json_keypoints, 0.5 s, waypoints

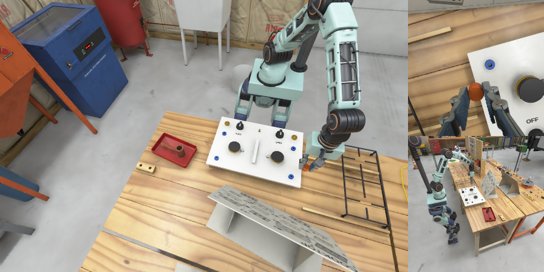R 512 194 989, 0 0 -100, -2 -100 0, 25. Base. Camera 940 -48 1717, -52 -22 -82, -29 95 -6
{"arm": {"points": [512.2, 194.4, 1108.7, 512.4, 216.7, 988.6, 511.7, 171.4, 988.8]}, "base": [0.0, 0.0, 0.000]}

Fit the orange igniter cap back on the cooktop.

{"arm": {"points": [379.6, 39.9, 1108.0, 379.1, 60.0, 987.8, 378.4, 18.0, 988.2]}, "base": [0.0, -0.1, 0.000]}
